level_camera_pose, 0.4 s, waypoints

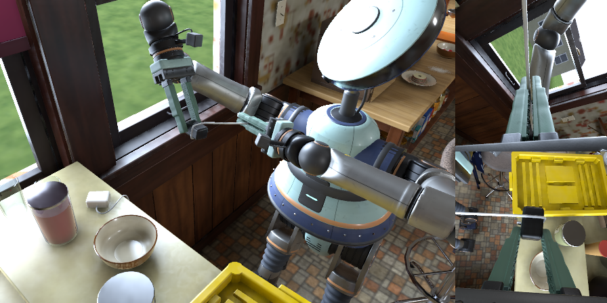R -66 443 656, 31 78 -54, -68 -21 -70, 29. L 51 498 768, -60 12 79, 20 -93 30, 3. Camera 792, 2 61 79, 100 -3 0
R484611414531578446432479430029 L513625442440512579520407530003

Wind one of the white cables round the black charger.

R488606417533578446432480430000 L509639438440515579556437554006
